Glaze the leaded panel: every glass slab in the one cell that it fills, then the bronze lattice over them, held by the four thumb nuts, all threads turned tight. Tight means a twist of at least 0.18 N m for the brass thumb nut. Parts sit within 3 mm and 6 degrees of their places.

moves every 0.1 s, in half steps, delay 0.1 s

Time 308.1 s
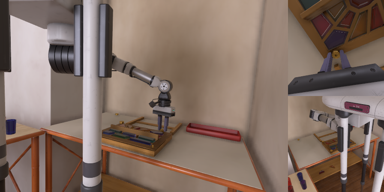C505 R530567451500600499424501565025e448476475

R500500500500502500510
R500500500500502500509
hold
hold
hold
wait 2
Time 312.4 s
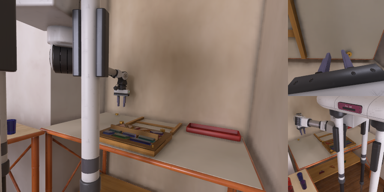C505 R462555550500600500402500521034e407479480

hold
hold
hold
R488504518504500499503
R476510540511500498500
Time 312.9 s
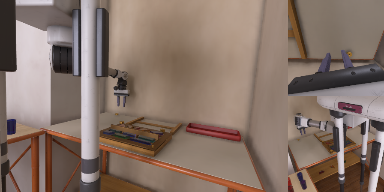C505 R462555550500600501402500521034e407479479

R466516558519500496500
R462524565524500493500
R466536558524500493500
R475544544521500497500
R486544525513500499500
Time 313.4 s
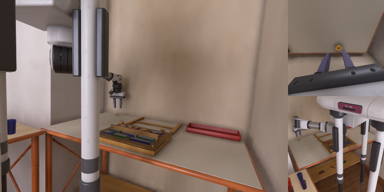C505 R453562565504598518402500521037e404483479

R493540511
R499524504502500499500
R500510500
R500500500
hold
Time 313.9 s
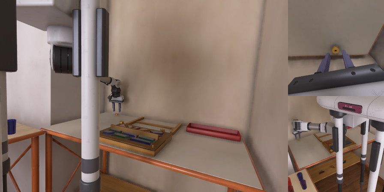C505 R452569567505597522402500521037e404488479

hold
hold
R500512500
R500524498
R500530498
R500524500
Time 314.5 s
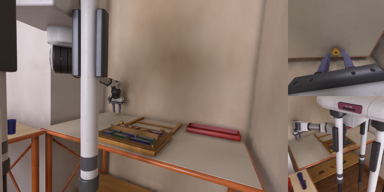C505 R452572567505597522402500521037e404489479

R500514500
hold
R500500500
R500500500500500500463
hold
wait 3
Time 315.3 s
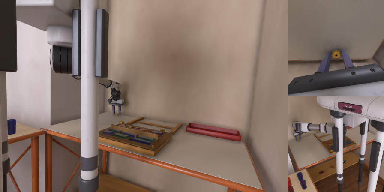C505 R452575567505597522402500521029e405491479

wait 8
R500500502
hold
hold
hold
R500472500
R501444496
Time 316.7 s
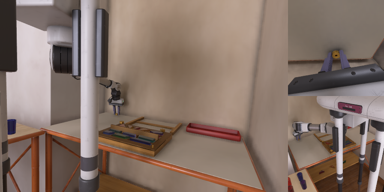C505 R452574567505597522402500521023e405491479

R504422484500494500500
R511420470500486500500
R520438441498474500500
R528464416498460500500
R531486401500446500500
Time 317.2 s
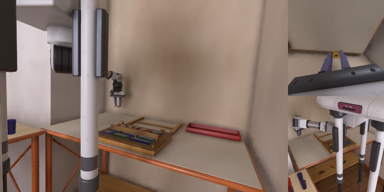C505 R455557558502597523400500507023e399479477

R535496395500436500500
R535502393498430500500
R537502394498428500500
R537502394498428500500
R538502392500428500500
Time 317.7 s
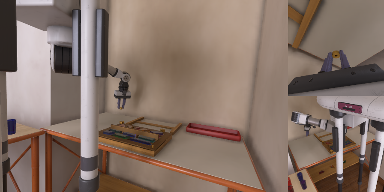C505 R464556531489597520414500449023e398466474

R538500392500428500500
R536500391498428500500
R538500392499428498500
R538502392500428500500
R540502392500428500500e537488507
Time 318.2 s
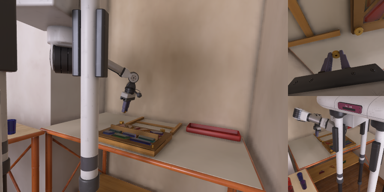C505 R474556502479597509462501407023e405462475

R540500392498428500500
R538500390498428500500
R540500390500428500500
R540500392500426498500
R540500392500426498500
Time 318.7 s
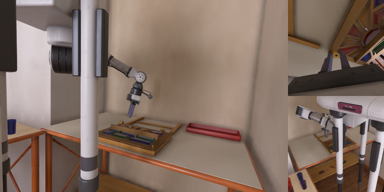C505 R485556473478597494526501404023e415460477

R542500393498428500500
R542500393498428500500e528526511
R542500393500428500500e526530512
R542502393500428498500
R543500393500428498500
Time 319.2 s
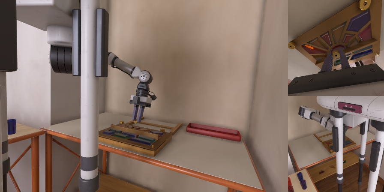C505 R496556445486597482580501440023e423463479

R543500393498428500500
R543500395498430500500
R543500395498436500500
R543500395500448500500
R540500398500462500500
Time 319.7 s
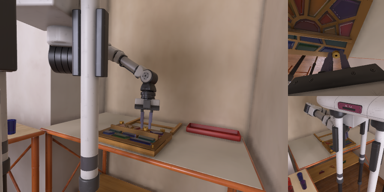C505 R507556417499597477600500496023e439460479

R535500414500478498500
R526498432499490498500
R513498462498496500500
R505500487
hold
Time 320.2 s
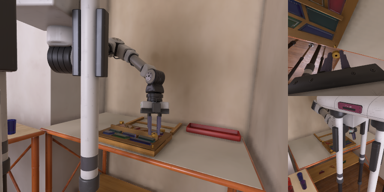C505 R514556399502597477599500511023e458458474

hold
R498514500
R496528499
R496534499
R498530500
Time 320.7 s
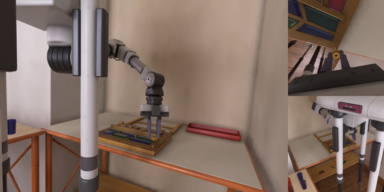C505 R514560399502597477599500511023e460460474

R498524500
R500520500
R500518500
R500516502
R500510502
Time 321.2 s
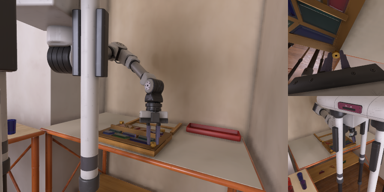C505 R513566399502597477599500511023e462464475

hold
hold
R500504502500500500511
hold
hold
hold
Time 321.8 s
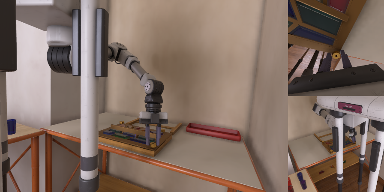C505 R513566399502597477599500511034e462465475

R500500498508500500500
R500500498520500501500
R500498498528500502500e558478464
R500498498532500503500e556496470
R500498500524502502466
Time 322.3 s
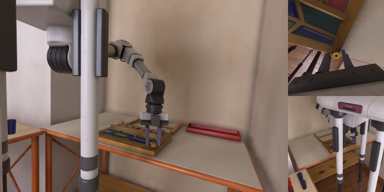C505 R513566399501600492599500511034e469461471

R500500500512502501500e521506490
hold
hold
R500500500
hold
R500500500500524500500
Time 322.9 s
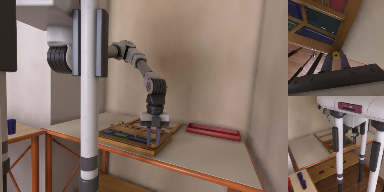C505 R513566399500600500600500510023e475462468

R500500500500570500500
R500500500500604500500
R500500500500614500500
R500500500502616500500
R500500500502616500500e496518509
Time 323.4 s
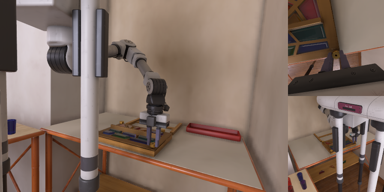C505 R513566399501600500586499448023e475462468

R500500500502616500500
R498500500502618500500
R498500500502618500500
R498500501502616500500
R498500501502616500500
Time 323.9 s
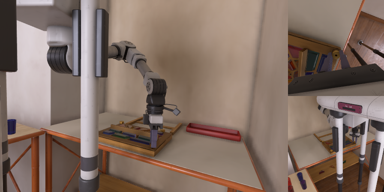C505 R513566399501600500497500400023e475463468

R500500502502616500500
R500500502502616500500
R500500502502618500500e499516504
R500500502504618501500
R500500502502616500500
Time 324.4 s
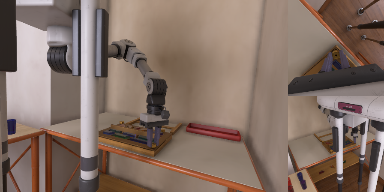C505 R513567399500600499411500454023e475463468

R500500502502616500500
R500500502502616500500
R501500502502616500500
R501500502502618500500
R501500502502618499500
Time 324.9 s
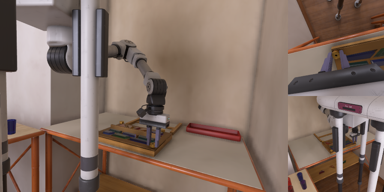C505 R513567399500600499416500555023e475462468

R501502502502616499500e496512507
R501502502502616500500e495524511
R501502502502616500500
R501502502502616500500
R502502500502618500500
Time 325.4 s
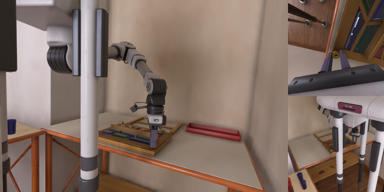C505 R513567399500600499507501600023e474464469

R502502500502592499500
R502502500500546498500
hold
hold
hold
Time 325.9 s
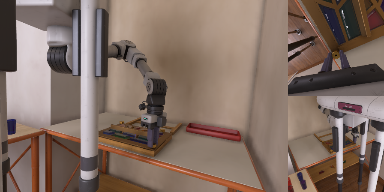C505 R513567399500600500565500576023e475462468

R502500500500500500511
hold
hold
hold
hold
hold
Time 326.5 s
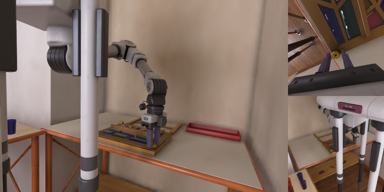C505 R513567399500600500565500576034e475462468

R500500500500474500500
R500500500500430500500
R500500500500396498500
R498500500500386498500
R498500500498384500500
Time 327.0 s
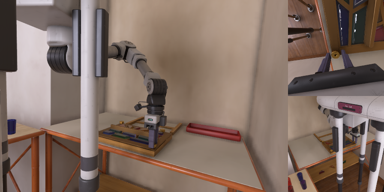C505 R513567399500600500527500596034e475463468

R500500500498384500500
R502500500500384500500
R500500500500384500500
R500500500498384500500e498508501
R500500500498384500500
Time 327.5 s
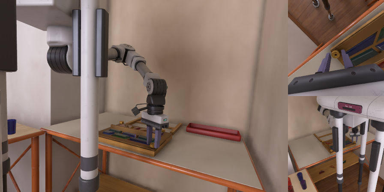C505 R513567399500600500429500571034e474467470

R500500500500384500500
R500500500500384500500
R500500500500382500500
R500500500498382500500
R500500500499384498500
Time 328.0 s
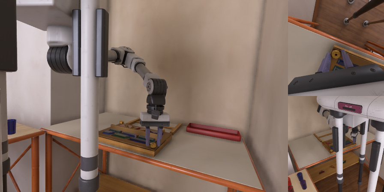C505 R513567399500600500404500473034e473470471

R500500500500384498500
R500500500500384500500
R500500500500384500500
R500500500498384500500
R500500500498384500500
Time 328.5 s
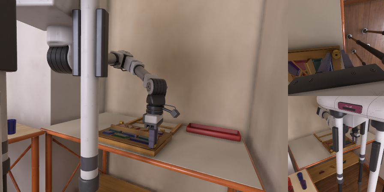C505 R513566399500600500476500403034e471475473

R500500500500384500500
R500500500500384500500
R500500500500384500500
R500500500500384500500
R500500500500384500500
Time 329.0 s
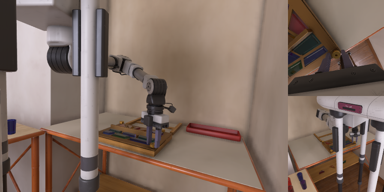C505 R513566399500600500573500432034e469481475

R500500500500384500500
R500502500500410500466
R500502500500454500500
R500500500
hold
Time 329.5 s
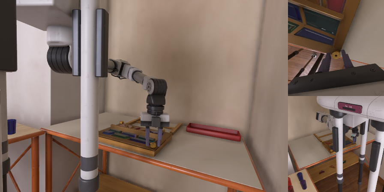C505 R513567399500600500600500508034e468487475

hold
hold
R500500500500526500500
R500500500500570500500
R500500500500602500500
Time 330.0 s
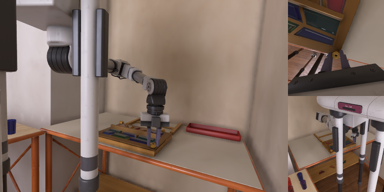C505 R513567399500600500600500502023e468487475

R500500500500614500500
R500500500500616500500
R498500500502616500500
R498500500502616500500
R498500501500618500500
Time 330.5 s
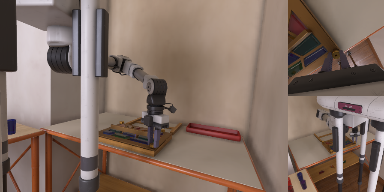C505 R514567399500600500556500417023e470480474

R498500501500618500500
R498500501502616500500
R498500501502616500500
R497500503502616500500
R497500503502616500500
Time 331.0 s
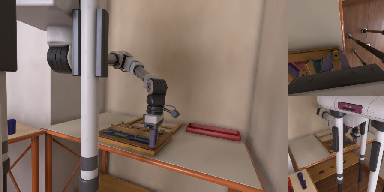C505 R514567399500600499455499411023e471475473

R499500504502616500500
R499500504502616500500
R499500504502616499500e506474491
R499500504502616499500
R499500504502616499500
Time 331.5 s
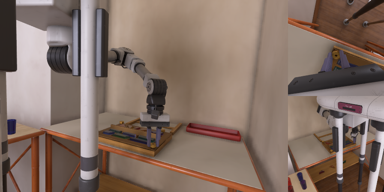C505 R513567398500600499400500495023e473470471

R501500504502616499500
R501500504502616499500
R501500504502616499500
R501500504502616499500
R501500502502616499500
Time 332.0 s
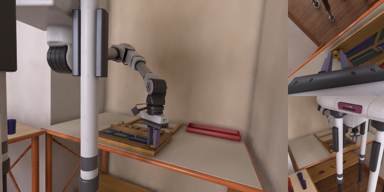C505 R513567399500600499447501585023e474466470

R501500502502616499500
R501500502502616499500
R501500502502616499500
R501500502502592499500
R502500500502548499500
